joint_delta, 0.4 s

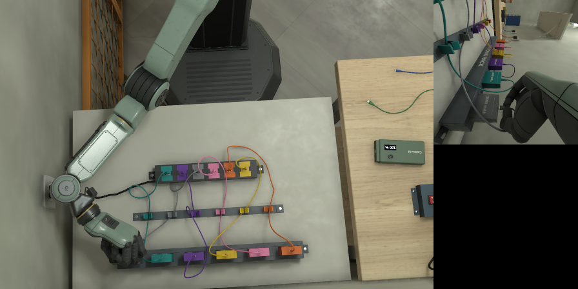R joints 38 56 47 72 -81 -130, 830 -296 963, 85 4 -53, 12 96 27, 0, tips 20 48 127, 25 64 131, 8 54 76, -14 52 68. Torso joints 503. Base. Camera 780 -59 2269, -20 1 -98, 6 100 0

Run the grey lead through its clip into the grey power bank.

R498503492488503517500t504512494i502485491m500500500r500499500 B500500500
